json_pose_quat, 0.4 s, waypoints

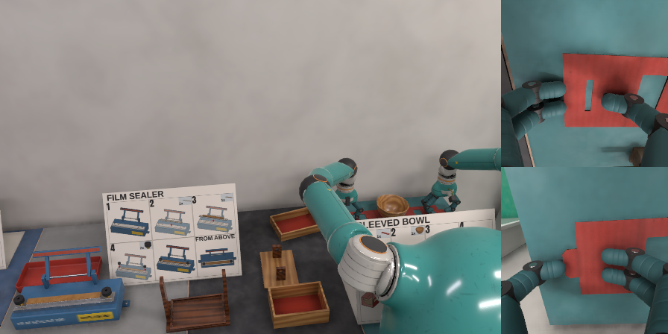R 624 -242 3, -1 -2 -100, -2 100 -2, 36, tips 0 -28 131, 12 25 131, -12 25 131. L 616 122 1, -1 -5 -100, 3 -100 5, 35, tips 0 26 129, 12 -26 131, -12 -26 131. Base. Camera -650 520 1094, 84 -4 -55, -6 -100 -3
{"right": {"position": [0.624, -0.242, 0.003], "rotation": [0.007, 0.011, -1.000, 0.010], "gripper": 0.036, "thumb": [0.000, -0.028, 0.131], "index": [0.012, 0.025, 0.131], "middle": [-0.012, 0.025, 0.131]}, "left": {"position": [0.616, 0.122, 0.001], "rotation": [0.024, 1.000, 0.013, -0.003], "gripper": 0.035, "thumb": [0.000, 0.026, 0.129], "index": [0.012, -0.026, 0.131], "middle": [-0.012, -0.026, 0.131]}, "base": [0.000, 0.000, 0.000]}

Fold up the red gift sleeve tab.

{"right": {"position": [0.624, -0.234, 0.007], "rotation": [0.006, 0.010, -1.000, 0.025], "gripper": 0.021, "thumb": [0.000, -0.020, 0.128]}, "left": {"position": [0.616, 0.118, 0.000], "rotation": [0.028, 1.000, 0.011, -0.004], "gripper": 0.020, "index": [0.012, -0.022, 0.130], "middle": [-0.012, -0.021, 0.129]}}
